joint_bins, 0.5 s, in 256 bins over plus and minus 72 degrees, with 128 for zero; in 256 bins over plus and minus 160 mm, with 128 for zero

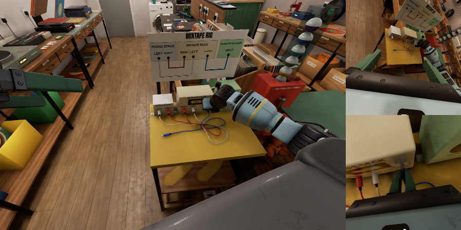R joints 58 47 -45 82 38 -64 40, 620 -416 873, 55 -13 -83, -24 -97 -1, 11. L joints 87 40 -33 135 -103 86 63, 407 98 1249, 53 -63 -56, -48 -77 42, 110. Torso joints 479. Base. Camera 137 -28 1403, 67 -25 -70, -35 -94 0

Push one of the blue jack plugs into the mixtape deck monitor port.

129 127 128 126 129 127 126 0 128 128 128 128 128 128 128 255 128 128 128 128
